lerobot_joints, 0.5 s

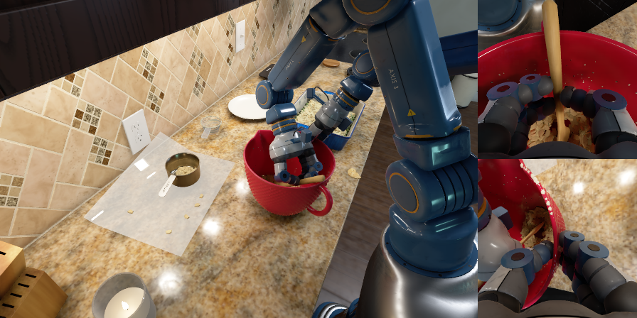R joints -69 65 0 71 25 49 65, 165 430 1058, -31 41 -86, 92 -9 -38, 1, tips 0 -13 116, 15 9 120, -15 12 120. L joints 41 10 -34 122 -16 77 -96, 34 405 1030, -46 -59 -67, -83 56 8, 5, tips 0 14 106, 15 -14 108, -15 -13 108. Torso joints 213. Camera -435 306 1491, 65 37 -66, 50 -86 1
{"right_j1.pos": -68.6, "right_j2.pos": 64.7, "right_j3.pos": 0.1, "right_j4.pos": 70.6, "right_j5.pos": 25.2, "right_j6.pos": 49.5, "right_j7.pos": 64.7, "right_grip.pos": 1, "right_thumb_x.pos": 0.0, "right_thumb_y.pos": -13.1, "right_thumb_z.pos": 116.5, "right_index_x.pos": 15.3, "right_index_y.pos": 9.5, "right_index_z.pos": 119.5, "right_middle_x.pos": -15.1, "right_middle_y.pos": 11.6, "right_middle_z.pos": 120.4, "left_j1.pos": 41.4, "left_j2.pos": 10.4, "left_j3.pos": -34.1, "left_j4.pos": 122.0, "left_j5.pos": -16.3, "left_j6.pos": 76.6, "left_j7.pos": -95.5, "left_grip.pos": 5, "left_thumb_x.pos": 0.0, "left_thumb_y.pos": 14.4, "left_thumb_z.pos": 105.9, "left_index_x.pos": 15.5, "left_index_y.pos": -13.6, "left_index_z.pos": 108.4, "left_middle_x.pos": -15.1, "left_middle_y.pos": -13.1, "left_middle_z.pos": 107.8, "t1.pos": 212.5}

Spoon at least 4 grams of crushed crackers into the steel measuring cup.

{"right_j1.pos": -68.4, "right_j2.pos": 64.8, "right_j3.pos": 0.1, "right_j4.pos": 70.5, "right_j5.pos": 25.2, "right_j6.pos": 49.6, "right_j7.pos": 64.6, "right_grip.pos": 0, "right_thumb_x.pos": 0.0, "right_thumb_y.pos": -6.3, "right_thumb_z.pos": 112.6, "right_index_x.pos": 16.0, "right_index_y.pos": 7.4, "right_index_z.pos": 118.5, "right_middle_x.pos": -15.6, "right_middle_y.pos": 8.7, "right_middle_z.pos": 119.3, "left_j1.pos": 41.3, "left_j2.pos": 11.0, "left_j3.pos": -34.0, "left_j4.pos": 121.9, "left_j5.pos": -16.6, "left_j6.pos": 76.3, "left_j7.pos": -95.2, "left_grip.pos": 5, "left_thumb_x.pos": 0.0, "left_thumb_y.pos": 15.2, "left_thumb_z.pos": 106.9, "left_index_x.pos": 14.6, "left_index_y.pos": -13.7, "left_index_z.pos": 108.6, "left_middle_x.pos": -15.1, "left_middle_y.pos": -12.9, "left_middle_z.pos": 108.2, "t1.pos": 212.4}
